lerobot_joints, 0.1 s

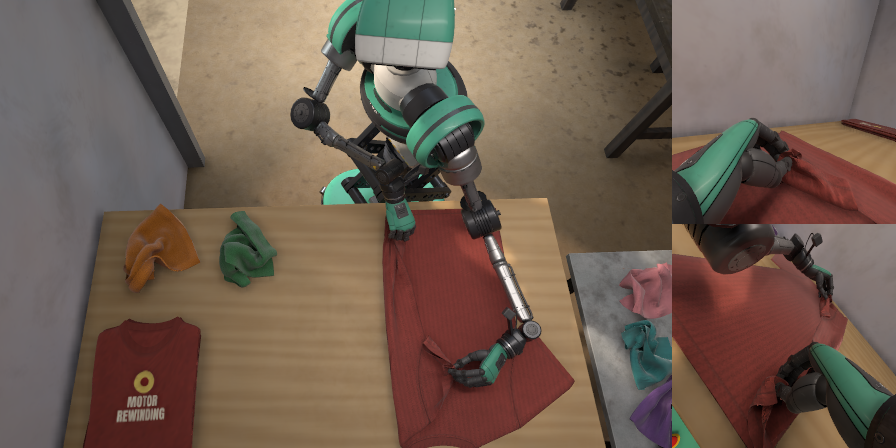R joints 55 -9 -92 104 33 -70 26, 175 273 823, 1 0 -100, 12 99 0, 0, tips 17 45 122, 22 59 126, 5 58 125, -12 52 122, -28 53 109. L joints -7 29 74 65 104 -72 -40, 282 685 845, 76 -41 -50, -63 -64 -44, 0, tips 17 -47 121, 21 -60 126, 4 -55 124, -12 -52 122, -28 -54 109. Torso joints 237. Base. Camera 637 665 2176, -20 -35 -92, -87 50 0
{"right_j1.pos": 54.9, "right_j2.pos": -8.9, "right_j3.pos": -92.2, "right_j4.pos": 103.7, "right_j5.pos": 32.8, "right_j6.pos": -70.3, "right_j7.pos": 26.2, "right_grip.pos": 0, "right_thumb_x.pos": 17.1, "right_thumb_y.pos": 44.7, "right_thumb_z.pos": 121.7, "right_index_x.pos": 22.5, "right_index_y.pos": 58.7, "right_index_z.pos": 125.8, "right_middle_x.pos": 4.6, "right_middle_y.pos": 57.7, "right_middle_z.pos": 125.1, "right_ring_x.pos": -12.1, "right_ring_y.pos": 51.8, "right_ring_z.pos": 121.7, "right_little_x.pos": -28.0, "right_little_y.pos": 53.4, "right_little_z.pos": 109.0, "left_j1.pos": -7.1, "left_j2.pos": 28.9, "left_j3.pos": 74.4, "left_j4.pos": 65.1, "left_j5.pos": 103.6, "left_j6.pos": -72.2, "left_j7.pos": -39.5, "left_grip.pos": 0, "left_thumb_x.pos": 16.8, "left_thumb_y.pos": -47.2, "left_thumb_z.pos": 120.9, "left_index_x.pos": 20.5, "left_index_y.pos": -60.0, "left_index_z.pos": 126.2, "left_middle_x.pos": 3.9, "left_middle_y.pos": -55.1, "left_middle_z.pos": 124.0, "left_ring_x.pos": -12.2, "left_ring_y.pos": -52.5, "left_ring_z.pos": 122.0, "left_little_x.pos": -27.9, "left_little_y.pos": -54.2, "left_little_z.pos": 109.1, "t1.pos": 236.6, "forward.pos": 0.0, "left.pos": 0.0, "turn_left.pos": 0.0}

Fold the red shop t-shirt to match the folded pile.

{"right_j1.pos": 55.1, "right_j2.pos": -7.7, "right_j3.pos": -92.1, "right_j4.pos": 104.9, "right_j5.pos": 33.2, "right_j6.pos": -70.2, "right_j7.pos": 25.7, "right_grip.pos": 0, "right_thumb_x.pos": 16.1, "right_thumb_y.pos": 45.7, "right_thumb_z.pos": 121.7, "right_index_x.pos": 20.5, "right_index_y.pos": 52.7, "right_index_z.pos": 123.8, "right_middle_x.pos": 4.6, "right_middle_y.pos": 55.7, "right_middle_z.pos": 124.1, "right_ring_x.pos": -12.1, "right_ring_y.pos": 57.8, "right_ring_z.pos": 121.7, "right_little_x.pos": -28.0, "right_little_y.pos": 59.4, "right_little_z.pos": 109.0, "left_j1.pos": -6.6, "left_j2.pos": 28.2, "left_j3.pos": 74.5, "left_j4.pos": 65.2, "left_j5.pos": 103.8, "left_j6.pos": -71.9, "left_j7.pos": -40.0, "left_grip.pos": 0, "left_thumb_x.pos": 15.8, "left_thumb_y.pos": -46.1, "left_thumb_z.pos": 120.9, "left_index_x.pos": 20.5, "left_index_y.pos": -53.0, "left_index_z.pos": 123.2, "left_middle_x.pos": 3.9, "left_middle_y.pos": -56.1, "left_middle_z.pos": 124.0, "left_ring_x.pos": -12.2, "left_ring_y.pos": -57.5, "left_ring_z.pos": 122.0, "left_little_x.pos": -27.9, "left_little_y.pos": -59.1, "left_little_z.pos": 109.1, "t1.pos": 236.6, "forward.pos": 0.0, "left.pos": 0.0, "turn_left.pos": 0.0}
